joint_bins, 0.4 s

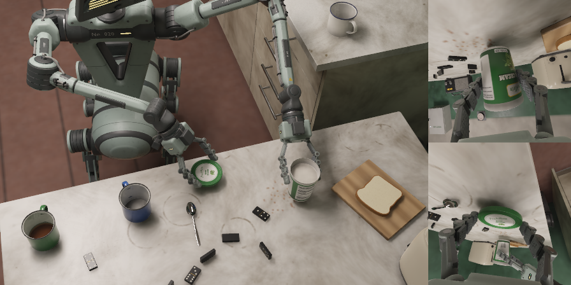R joints 109 -5 -103 69 -76 44 -165, 616 286 790, 32 56 -77, -87 50 0, 95. L joints -17 124 -8 92 47 -1 79, 686 555 839, 90 6 -42, -8 100 -3, 75. Torso joints 140. Camera 1547 232 2140, -61 5 -79, 6 100 2

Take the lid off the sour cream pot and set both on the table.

123 128 123 130 123 122 131 196 110 112 150 120 121 107 126 156 128
